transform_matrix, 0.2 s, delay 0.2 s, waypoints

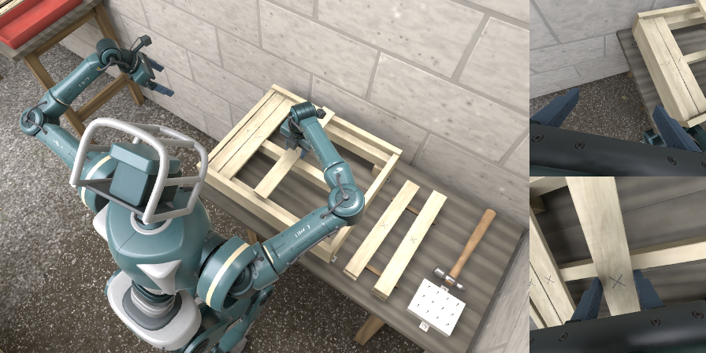R 515 -71 177, 4 12 -99, 1 -99 -12, 46. L 420 390 303, 51 -28 -81, -49 -87 -1, 110. Base. Camera -117 -489 1287, 38 34 -86, 60 -79 -5
right matrix: 0.999 0.009 0.039 0.515 0.004 -0.993 0.117 -0.071 0.039 -0.117 -0.992 0.177; gripper: 0.046
left matrix: 0.706 -0.493 0.509 0.420 -0.406 -0.870 -0.279 0.390 0.580 -0.009 -0.814 0.303; gripper: 0.110
base: 0.000 0.000 0.000

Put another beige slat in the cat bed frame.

right matrix: 0.999 0.007 0.038 0.516 0.002 -0.994 0.113 -0.019 0.038 -0.112 -0.993 0.176; gripper: 0.037
left matrix: 0.706 -0.493 0.508 0.420 -0.406 -0.870 -0.280 0.390 0.580 -0.008 -0.814 0.303
base: 0.000 -0.001 0.000
